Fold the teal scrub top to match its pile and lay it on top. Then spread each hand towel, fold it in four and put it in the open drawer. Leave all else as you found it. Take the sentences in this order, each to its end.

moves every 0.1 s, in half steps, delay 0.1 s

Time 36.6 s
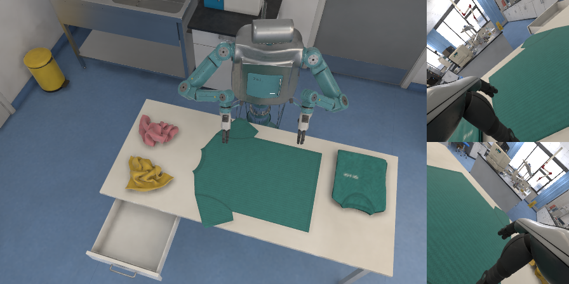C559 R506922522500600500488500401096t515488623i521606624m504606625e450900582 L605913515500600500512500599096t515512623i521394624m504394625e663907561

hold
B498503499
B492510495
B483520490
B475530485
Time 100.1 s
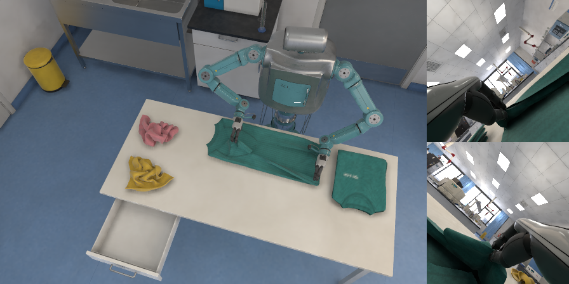C559 R518942521479570431479428433000t515537625i522550625m502547624e478893606 L629954466479567429519574564000t515463625i522449626m507450625e704902533

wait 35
R503510512498500500500 L500502502502500500500
R505520523 L501502506
R509526529498500500500 L504502509504500499500
R509526529496500501500 L504502509
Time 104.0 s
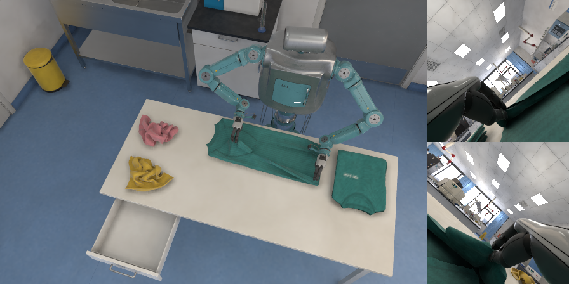C559 R518945524479569431480428434000t515537625i522550625m502547624e479895608 L629954467479568429519574565000t515463625i522449626m507450625e705902534

R509526529 L504504507504500499500
R508524527498500500500 L502504510504500499500
R508524527 L502502510504500499500
R508524527498500500500 L502502508
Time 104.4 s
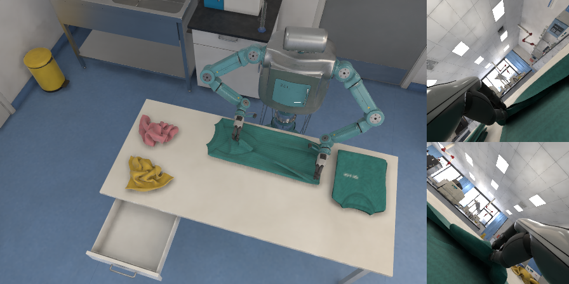C559 R520950530479568429480426435000t515537625i522550625m502547624e481898610 L630955469479570432520572567000t515463625i522449626m507450625e706901534

R506516517 L501502504501500498500
L500500502
L500498500500500500500
hold
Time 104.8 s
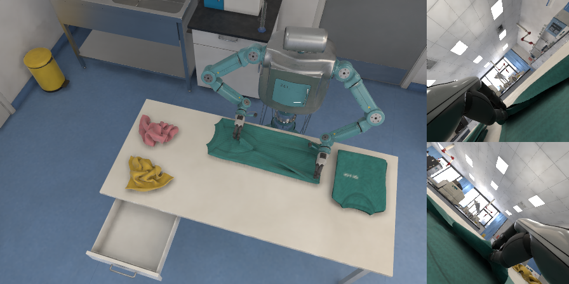C559 R521953533479567429480426436000t515537625i522550625m502547624e481899610 L630955470480571432520571568000t515463625i522449626m507450625e706901534

hold
hold
R498500500502500500500t505537482 L500500500504500499500i497524487
R498498500506500499500t503524490i498488494m502499498 L500498500506500499500t503475489i498513494m498503497
R500496500508500498500t501498498i499511501m501518502 L500496500508500498500t501502498i500490499m499485500e502488491
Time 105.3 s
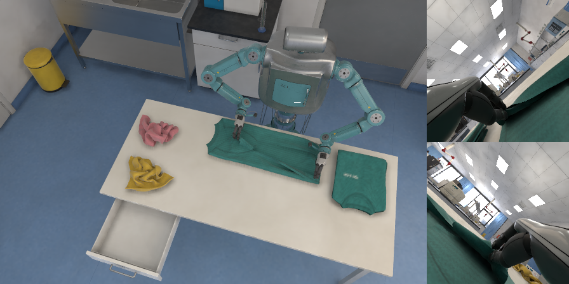C559 R521953533479568430480427435000t515537625i522550626m503548624e481898610 L630955470480572434521569569000t515463625i521448626m506449625e706901534

R502496500508500498500t500479500i499524501m501527502 L500498500508500498500t500522500i500478501m499475501
R500496500506500499500t500474500i499528499m501528501 L500496500507500496500t500526500i500473499m498478500
R500496500506500499500i499522498m501518499 L500496502509500496500i500479499m498483500
R500496502508500498500t500491500i500510499 L500494502510500498500t500508500i500491499
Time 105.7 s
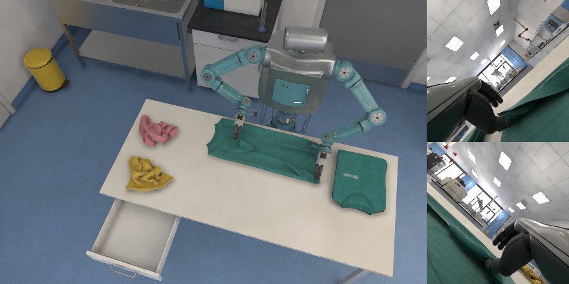C559 R521952533480572433479430432041t515518625i521574626m504575626e480897611 L630954470482576437522565573042t515482625i521425626m505426625e707899533

R501494504508500498500t500498500i500502500m500502500 L500494502508500498500t500501500i500498500m500496500
R501494506510500498500 L501494504512500497500
R502494510513500495500t500501500 L501494506518500496500
R503492514515500494500 L502492508519500494500
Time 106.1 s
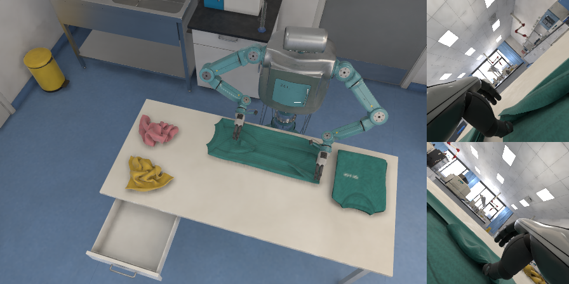C559 R521951535481577439477437426051t515514624i521579625m504580626e479894612 L631953471484582445523557579051t515486625i521420625m504420625e709896532

R506490515515500494500 L502490508519500494500
R505488513516500496500 L504488507521500493500
R502486510516500496500 L503488505521500493500
R500486502519500494500 L500488502521500493500
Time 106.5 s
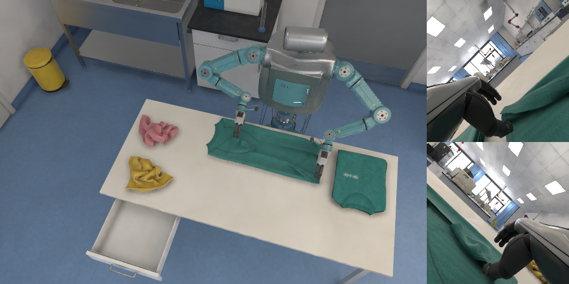C559 R522949538484583447476445420050t515514624i521579625m504579626e477892613 L631952473487589456525545585051t515486625i521420625m504420625e710892531

R500484498525500492500 L499486496521500493500
R499482494527500492500 L499482494523500495500
R499480494527500492500 L497480497523500495500
R498478492527500492500e488468484 L497478497523500493500e493470477
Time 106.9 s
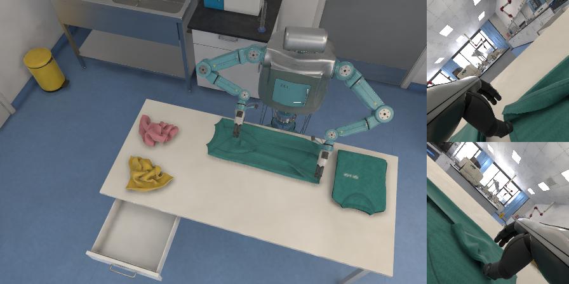C559 R522946538489593465473463411050t515514624i521579625m504579626e474885612 L631948473492596473527528592051t515486625i521420625m504420625e710887527

R496478491529498491500 L497478495523500493500
R494476485529500491500 L496476493523500493500
R496476484525500492500 L497476495521500493500
R500484490515500494500 L497484497514500497500
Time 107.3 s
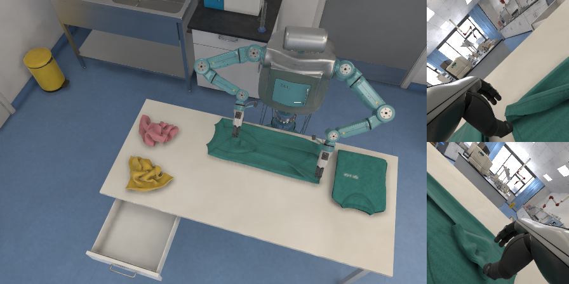C559 R522942536494598482471481406050t515514624i521579625m504579626e473880609 L631944473496599487528513595051t515486625i521420625m504420625e708882524

L500496498506500499500
R500500500502500500500 L500500500
hold
hold
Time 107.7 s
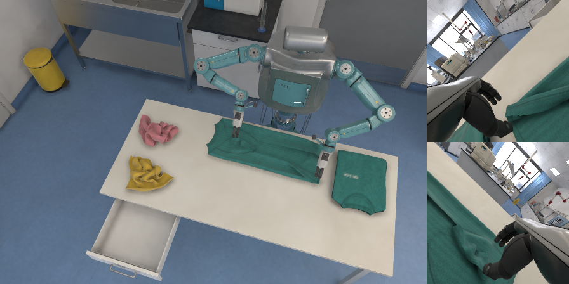C559 R522940535496599487471486405050t515514624i521579625m504579626e472879607 L631943473498600491528509595051t515486625i521420625m504420625e708881522

hold
R499508488510500498500 L490506492510500498500
R498514476519500494500 L478512487517500494500
R497516468523500493500 L472514484521500493500
R497516470523500493500 L474514485521500493500
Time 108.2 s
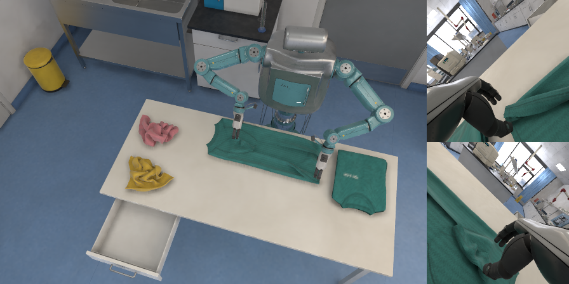C559 R522942533498600493471493404050t515514624i521579625m504579626e473879604 L629944472500600498529502596051t515486625i521420625m504420625e704881520

R498514474523500493500 L478512487521500495500
R498516476525500492500 L480512486521500495500
R499516478525500494500 L483514488521500493500
R498516482523500495500 L486514491519500494500
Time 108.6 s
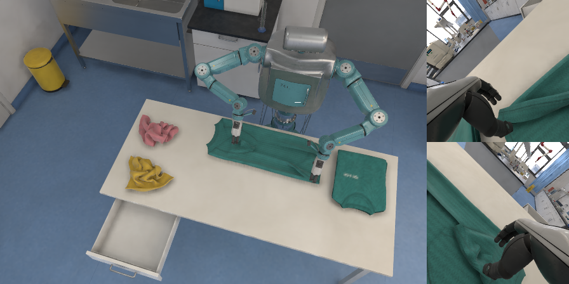C559 R521945528504599511471512405050t515514624i521579625m504579626e474880596 L624947469504599513528486595051t515486625i521420625m504420625e696881514

R499516486523500493500 L490514494519500494500
R498518490521500493500 L493516496519500496500
R499518494513500495500 L497516495514500497500
R500516498508500498500e504502489 L499514496506500499500
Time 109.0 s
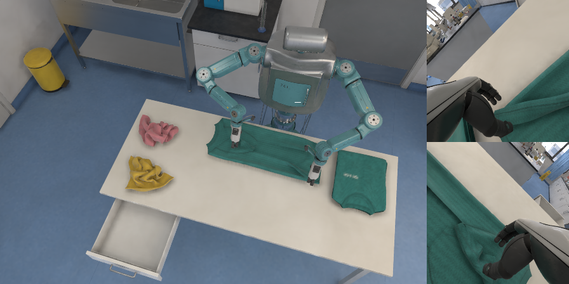C559 R521949526508596528473529408050t515514624i521579625m504579626e476881589 L622950468508596528527471592051t515486625i521420625m504420625e689882511

R500516502504500499500e502500491 L500514500504500499500e493500496
R500516500502500500500 L500516500
R500518500502500500500 L500516500501500498500
R500516498502500500500 L500516500501500498500
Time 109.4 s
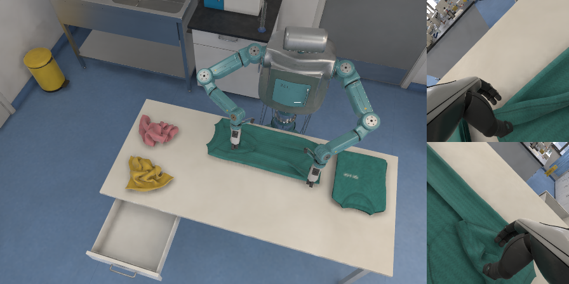C559 R521953526509594532473533410050t515514624i521579625m504579626e477882587 L622954468509594532527467590051t515486625i521420625m504420625e686883510

R500510500502500500500 L500510500502500500500
hold
hold
hold
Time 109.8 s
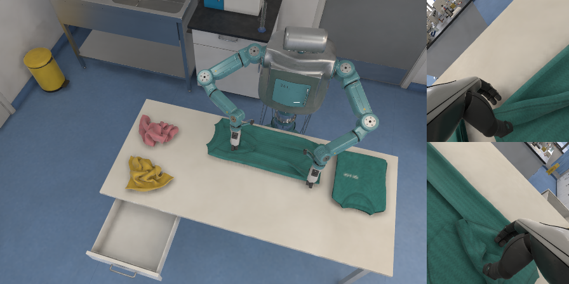C559 R521954526510594533473534410050t515514624i521579625m504579626e477882587 L622955468510594533527466590051t515486625i521420625m504420625e685883510

R500500502t500505500i500495500m500495500 L500500502t500494500i500505500m500505500
R501502504498500500500 L503500503498500500500
R501502506496500501500t500505500i500495500m500494500 L503500505t500494500i500505500m500505500
R501500506t500504500i500495500m500494500 L503500505496500501500t500495500i500505500m500505500
R501500506498500500500t500504500i500495500m500494500 L503502503t500496500i500505500m500505500
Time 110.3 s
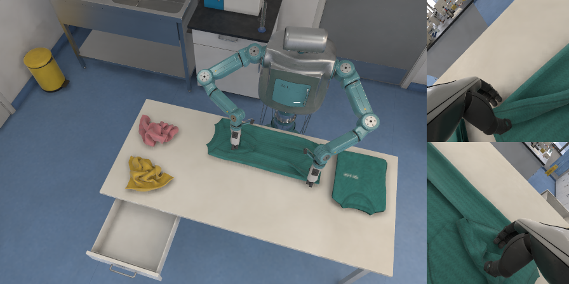C559 R522955527509595531473533409038t515520625i521573625m504573626e477883588 L622955469510595531527467591038t515479625i521427625m504426625e687883510

R501500506498500500500t500504500i500495500m500494500 L501502504498500500500t500495500i500505500m500505500
R501500506498500500500t500504500i500495500m500494500 L501500506498500500500t500495500i500505500m500505500
R501500506496500501500t500505500i500495500m500494500 L501500506t500495500i500505500m500505500
R503500505t500505500i500495500m500494500 L503500505498500500500t500495500i500505500m500505500
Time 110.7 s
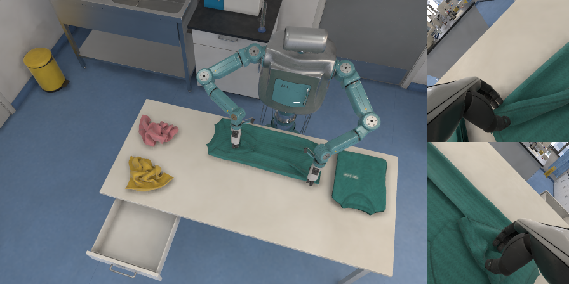C559 R522955528509595530473531409028t515524625i521568625m504566626e477883589 L622955470509595530527469591028t515474625i521432625m504432625e688884511

R503502505498500500500t500505500i500495500m500494500 L503502505496500501500t500494500i500505500m500505500
R501502506498500500500t500505500i500495500m500494500 Lt500495500i500505500m500505500
Rt500505500i500495500m500494500 L501500504498500500500t500494500i500505500m500505500
R501500504498500500500t500505500i500495500m500494500 L501500504498500500500t500494500i500505500m500505500
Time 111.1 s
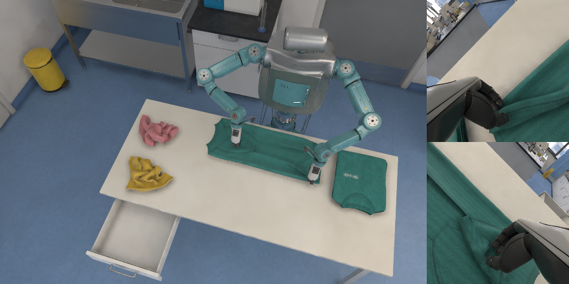C559 R522955529508596528473529408015t515530625i521562625m504559626e476883590 L623956471509596528527471592015t515468625i521438626m504438626e689884512

R501500506496500501500t500505500i500495500m500494500 L503500505498500500500t500494500i500506500m500505500
R502500508t500505500i500495500m500494500 L503500505498500500500t500494500i500506500m500506500
R501500506t500506500i500495500m500494500 L501500506496500501500t500494500i500506500m500506500
R501502506498500500500t499506500i500494500m500494499 L501502506t500494500i500506500m500506500
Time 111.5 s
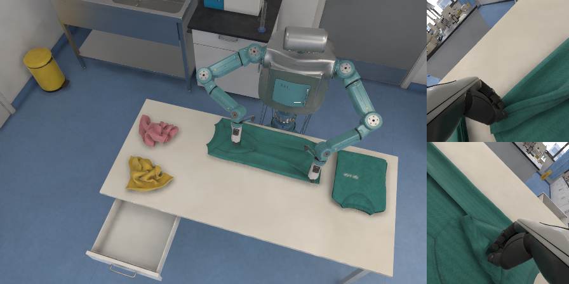C559 R523955530508596526473527408001t516536625i521555626m504550626e476883592 L623956472508596526528473592000t515460625i521446626m504446626e691884512

R501502506t499506499i500494499 L503502503499500502500t500493499i500506499m500506499
R501500504498500500500t500506500i500494499 Li500506498m500506499
Rt500506500i500495499 Lt500492497i499507498m500503499
Rt500506500 L498500500t502479491i498515494m501506497
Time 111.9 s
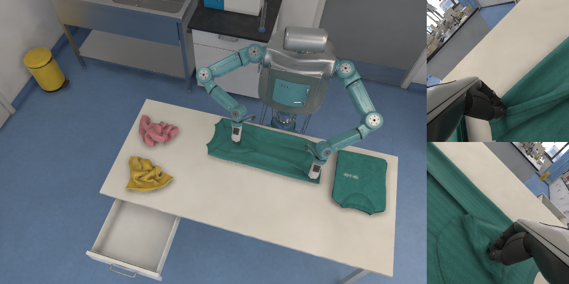C559 R523955531508597525473526407000t515540625i522551626m504547626e476883593 L624956472507597525528474592000t515458625i521449626m504451625e692884513

Rt500507498m500498499 Lt504467483i497523489m501509494
Rt502517493i498488495m501494497 Lt505465481i498525487m501510493
Rt503530487i497480491m501490495
Rt505538481i496474487m501488493 Lt506468482
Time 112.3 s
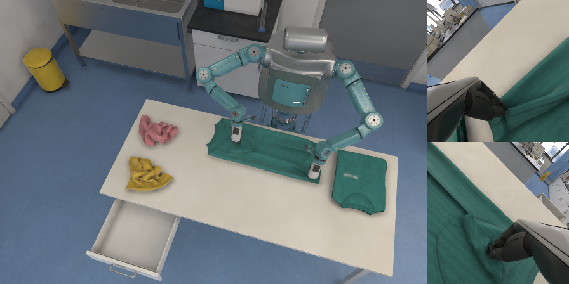C559 R523955531508597525473526407000t515543625i521550626m505547625e476883593 L623956472507597525528474592000t513454624i521451625m503452624e692884513

Lm502509495
hold
hold
hold
R496500484 L503500493
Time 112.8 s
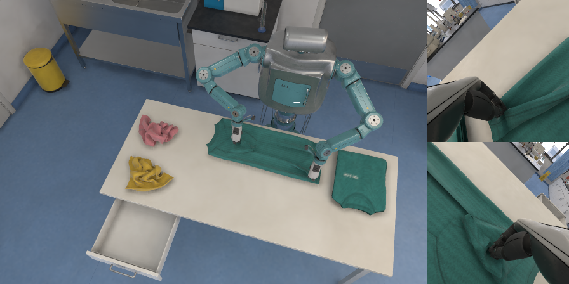C559 R523955531508597525473526407000t514546625i522549625m505546625e476883593 L623956472507597525528474592000t512453623i521451625m502452624e692884513

R491500469 L505502487
R490500467 L505504487
R493500477 L506506490
R497504488 L505506495
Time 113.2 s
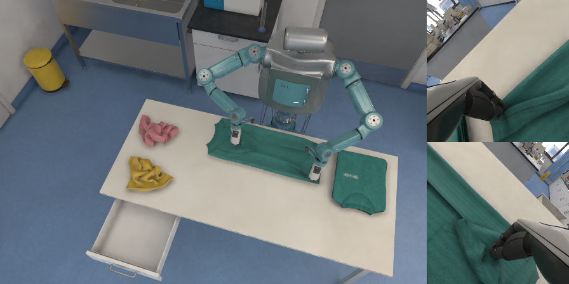C559 R521955525508596525472526408000t514546625i522548625m505546625e477883589 L624957470507597525528474592000t512453623i521451625m502452624e691884513

R499508494 L504508499
R500512498 L504510499
R500512500t501498500i499502500m500504500 L504508501
R501508506 L505504505498500500500
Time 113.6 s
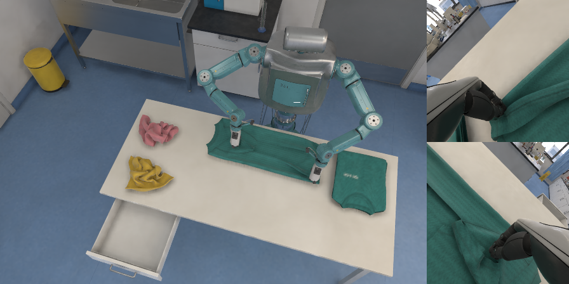C559 R521957524508597525473526407000t514545625i522550626m504547626e477884589 L625958470507597525528474592000t512453623i521451625m502452624e691885513

R503504514t500497499i500501500m499504500 L505502511496500501500
R507502523t502523490i498482492m500491496 L506500517
R509500529t504535483i497474487m501486494 L507500523496500501500
R510500535t506536483i496474487m502486494 L508500527
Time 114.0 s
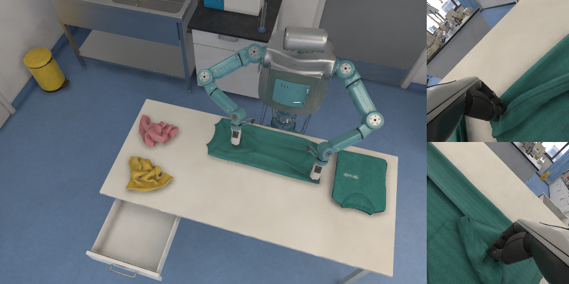C559 R522958528508597525473526407000t513546624i521550625m503548625e477885591 L627958473507597523528477593000t512453623i521451625m502452624e694885515

R511500539i497475487m502487493 L509502531496500501500
R511502539 L507500531
R510500535e495494513 L507500531498500500500e516494509
R510500533e496492511 L509500529498500500500
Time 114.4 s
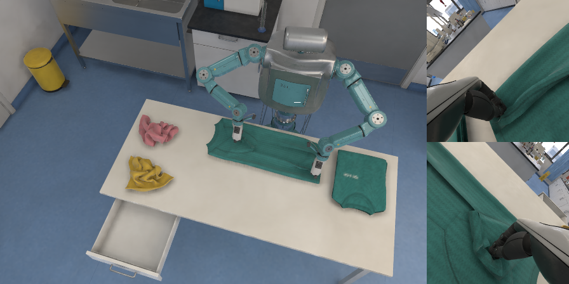C559 R525958536508597525473526407000t513548624i522548625m504548626e476884595 L628959479506598520528479594000t512453623i521451625m502452624e698885517

R509500531504500499500 L508500527496500501500
R510500533 L509500529t507470483
R510500533504500499500t506533482 L509500529
R510500533504500499500 L508498527498500500500
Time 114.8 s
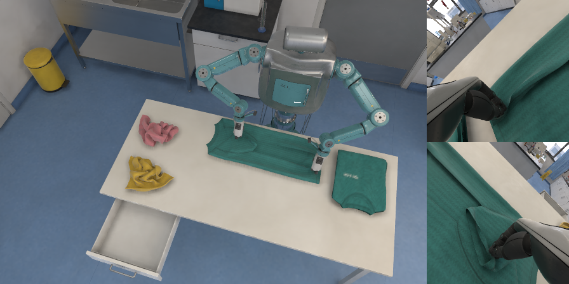C559 R526958542508596526473528408000t513548624i522548625m504548626e475883597 L630958484506598518528481594000t512452623i521451625m502452624e701885519

R509500529504500499500 L508498527
R507498521504500499500 L508498525498500500500
R506496517504500499500 L505498521498500500500
R503488512504500499500 L506490517
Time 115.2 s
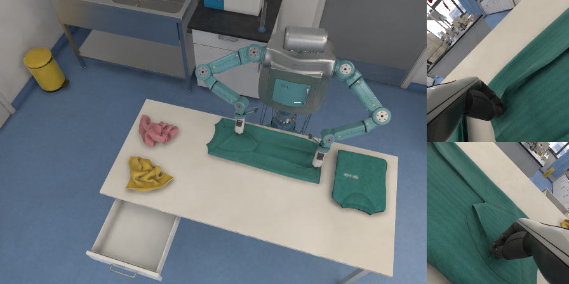C559 R528957548509595529473530409000t513548624i522548625m504548626e475883600 L631958490505598517528482594000t512452623i521451625m502452624e704885521

R502480508506500499500 L506480515
R501466504506500499500 L503466512
R500460502504500499500 L502460510
R500472500 L501472506t503500500i500501499m502499500
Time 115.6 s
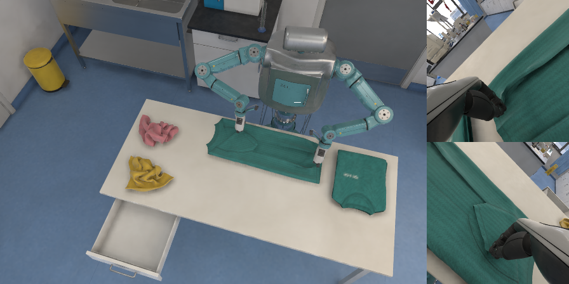C559 R528951549510594532473534410000t513548624i522548625m504548626e474880600 L632952493505598517528483594000t512452623i521451625m502452624e707882523

R500490500502500500500 L500488502t503501500
Rt502497501i499500500m500501500 Lt502499499m501499500
Rt502495500i499502500m500503499 Lt501493497i500507498m500502500
Rt502496500i499501500 Lt501497498i500503499m500501500
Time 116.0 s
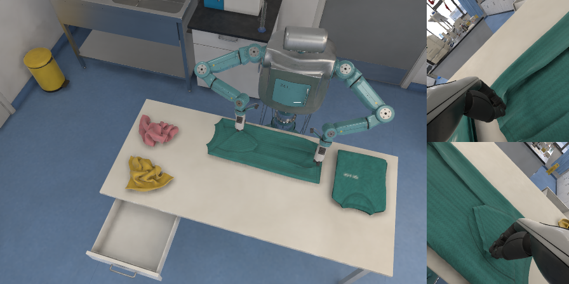C559 R528950549510594533473534410000t514545625i522551626m504549626e473880600 L632950493505598517528483594000t514455623i522448626m503450625e707882522

Lt500499499m500500501
Rt503514494i499491496m500496498 Lt500500499i499501499m500499500
Ri500493497 Lt500498499i499502499
Rt503508497i500498499m500498499 Lm500500499
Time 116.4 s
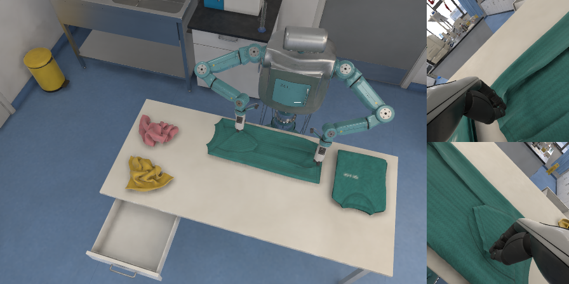C559 R528950549510594533473534410000t512543624i522547624m504551625e473880600 L632950493505598517528483594000t514456623i522448625m503450625e707882522

Rt502501500i501503501m500499500
Rt502500500i501504501m500501500
Ri501504501
Li500502500
Rm500499500
Rt501502499
hold
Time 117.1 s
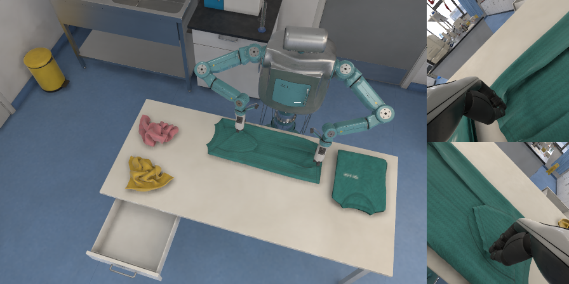C559 R528950549510594533473534410000t512542624i522548625m504551626e473880600 L632950493505598517528483594000t514456623i522448626m503450624e707882522

Rt501501499
Rt501502499m500499499 Li500502499
Rm500498499
Rt501503499i501502500
hold
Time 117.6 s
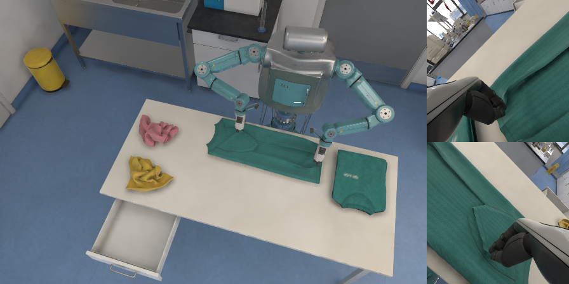C559 R528950549510594533473534410000t512542623i522548625m504551625e473880600 L632950493505598517528483594000t514456623i523449626m503450624e707882522

Ri501503500 B499498506
B497496516
L500500500 B495493528
B493490539
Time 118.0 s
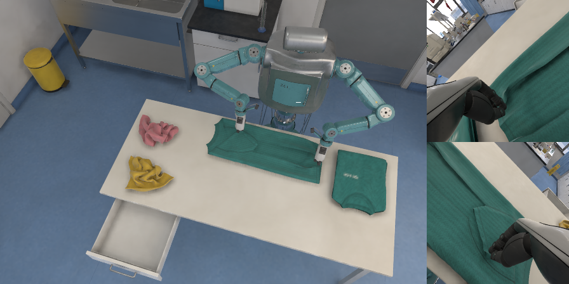C559 R529950548509594533475534409000t512542623i522547625m503550625e473880598 L634950494505598517526482595000t514456623i523449626m503450624e709882525

B491487548
B489484557
B489482564
B488481570
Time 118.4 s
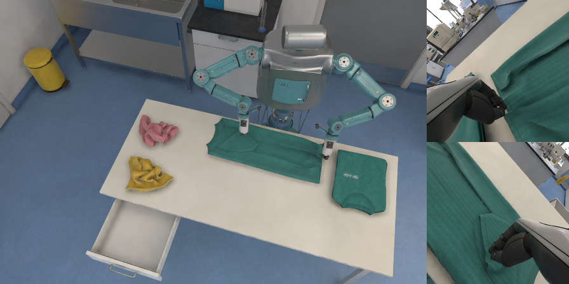C559 R534950543504594534488534407000t512542623i522547625m503550625e471880584 L646950504502598517512483598000t514456623i523449626m503450624e715882546

B487480574
B487479577
Lm501501500 B487479578
B487479577
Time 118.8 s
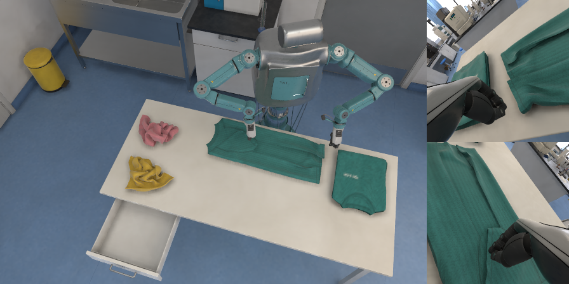C559 R544950535495594534512534407000t512542623i522547625m503550625e474880556 L662950526498598517487483598000t514456623i523449626m503450624e718882588

B488480573
Lt500498499 B488481568
R500500500i501504501 B489483563
B490485555
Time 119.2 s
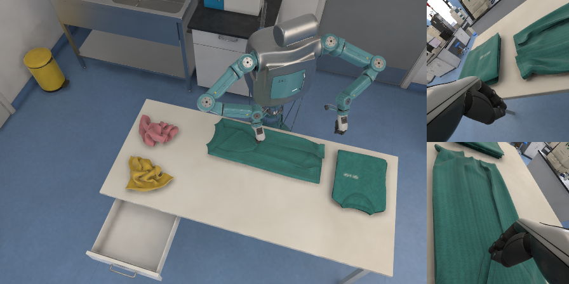C559 R553950531489594533530534411000t512542623i522547625m503550625e479880541 L670950545495598517469483593000t514456623i523449626m504450625e715882612

B492488546
B494491536
Lt500498499 B496493526
B497496514
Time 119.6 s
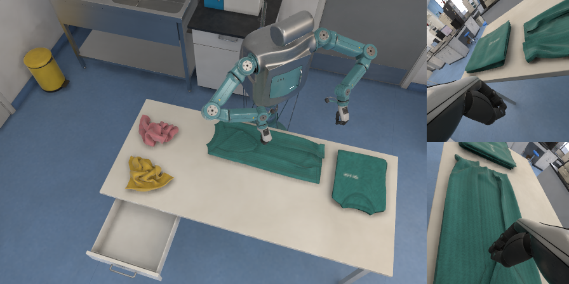C559 R560950529484594531543534416000t512542623i523548625m503550625e485880528 L674950560492598516455483588000t514457623i523449626m504450625e708882633

hold
hold
hold
hold
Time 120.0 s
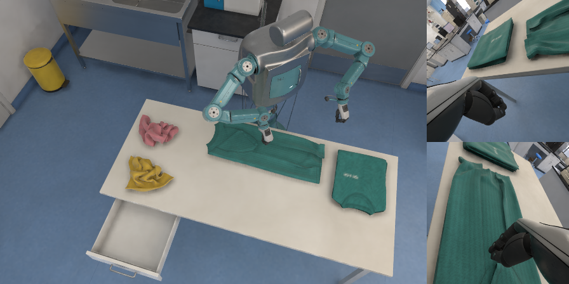C559 R561950529484594530545534417000t512542623i523548625m503550625e486880526 L675950562492598515453483587000t514457623i523449626m504450625e707882636

hold
R526488480497492497500t500502499i502504501 L488494484498508499500
R552476459495484495500t500494500i502511502m500506501 L476488467496516499500t500505501i501496501m499494501
R566472448492480494500t500478502i503524504m499521502 L470484458496520499500t500518502i501484502m499487501
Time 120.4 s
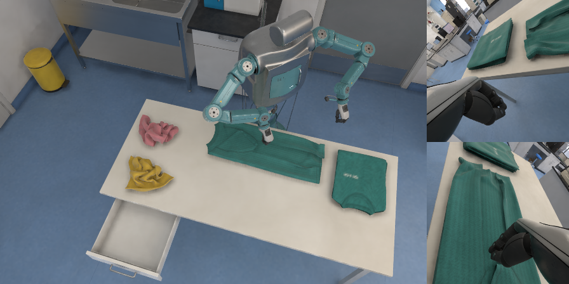C559 R565948526484595528548533419000t512542623i523548625m503550625e490880524 L673949560493599515456484588000t514457623i523449626m504450625e707882634

R564476448492480494500t500469501i501534502m500531502 L472486459496520499500t500527501i500478501m500478501
R561478451492480494500t501472500i500527500m501522499 L473488461496520499500t500523500i499480500m500478500
R559480452492480494500i499519497m501515498 L473490463496520499500i498486499
R559484452492480494500t501493499i498509497 L473492463494520499500t500505500i499493499
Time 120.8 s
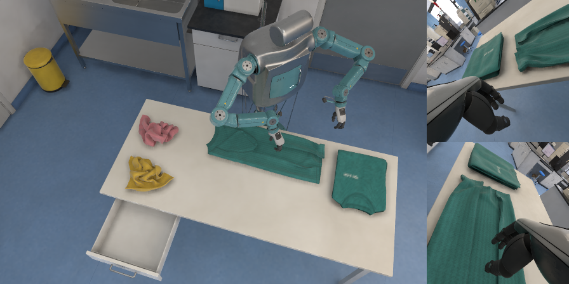C559 R576944516484596522559527424048t513515625i524577628m503577627e496881520 L668947553495599513468486594035t514480624i523429627m504430626e705883628

R556488450492480492500t501498500e539496483 L475494465494520499500i499498499
R555490452492480492500t501500500e537494483 L476494467496520499500
R553492453492480494500i499500500 L476496467496520499500t501499500
R553496455492480494500t501501500 L476498469496518499500
